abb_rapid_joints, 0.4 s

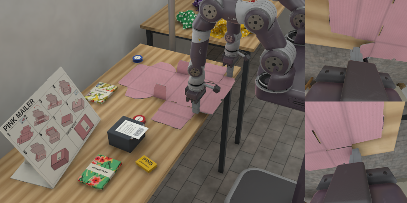R joints 3 50 26 106 8 -3 -11, 369 -206 12, 0 -1 -100, 0 -100 1, 0. L joints 2 30 44 99 15 6 -17, 367 194 59, 0 -3 -100, 1 -100 3, 0. Torso joints 779. Base. Camera -181 1364 1076, 44 -67 -60, -85 -52 -5
T_ROB_R: MoveAbsJ [3.0,50.1,26.3,106.1,7.9,-2.7,-11.1], vmax, fine, tool0;
T_ROB_R: g_MoveTo 0.0;
T_ROB_L: MoveAbsJ [2.3,30.3,44.3,99.2,15.4,6.3,-16.9], vmax, fine, tool0;
T_ROB_L: g_MoveTo 0.0;
Set_torso [779.1];
Set_base [0.0,0.0,0.0];

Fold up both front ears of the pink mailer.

T_ROB_R: MoveAbsJ [2.8,49.6,26.5,105.5,6.2,-1.8,-9.3], vmax, fine, tool0;
T_ROB_L: MoveAbsJ [1.3,17.0,60.0,89.2,40.9,18.2,-40.4], vmax, fine, tool0;
Set_torso [777.2];
Set_base [-0.1,0.2,0.0];
